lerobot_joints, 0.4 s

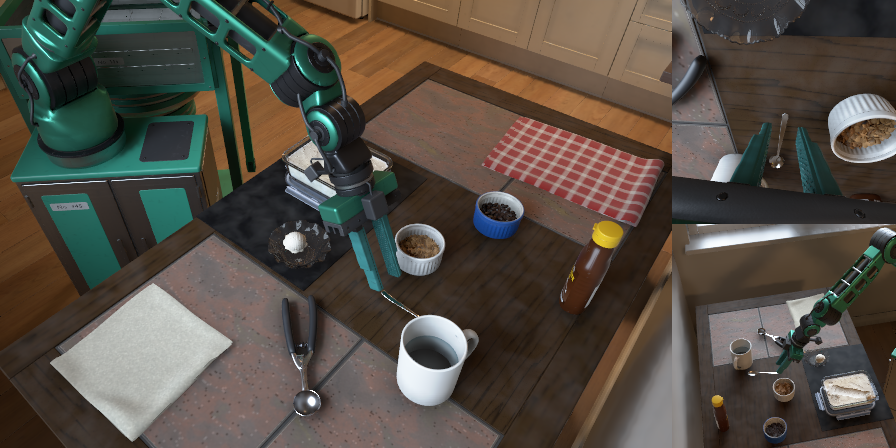R joints -47 39 17 94 22 20 -172, 712 544 806, 35 27 -89, -61 79 0, 34. Camera 1277 411 1506, -70 6 -71, 9 100 0
{"j1.pos": -46.9, "j2.pos": 39.4, "j3.pos": 17.5, "j4.pos": 94.2, "j5.pos": 21.9, "j6.pos": 19.8, "j7.pos": -172.4, "grip.pos": 26}

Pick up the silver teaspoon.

{"j1.pos": -50.0, "j2.pos": 43.1, "j3.pos": 11.8, "j4.pos": 88.8, "j5.pos": 19.1, "j6.pos": 20.8, "j7.pos": -171.3, "grip.pos": 22}
